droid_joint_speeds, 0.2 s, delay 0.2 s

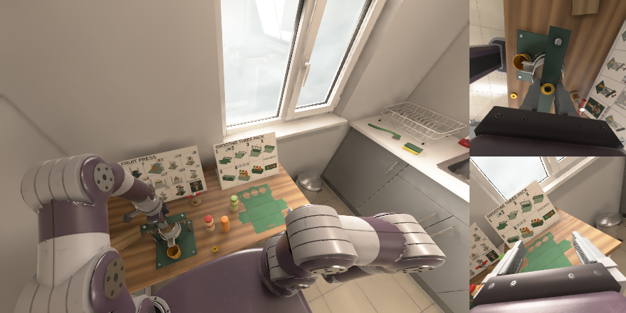R joints 110 3 84 100 -92 -73 -169, 210 -405 216, 92 -25 -29, -33 -90 -29, 94. L joints -4 23 22 114 1 21 -88, 390 167 192, 0 0 -100, 100 -2 0, 30. Torso joints 817. Base. Camera 18 -28 876, 67 -24 -71, -34 -94 0

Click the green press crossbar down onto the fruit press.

[0.00, 0.00, 0.00, 0.00, 0.00, 0.00, 0.00, 0.00, 0.00, 0.00, 0.00, 0.00, 0.00, 0.00, 0.00, 0.51, 0.000, 0.000, 0.000, 0.00]
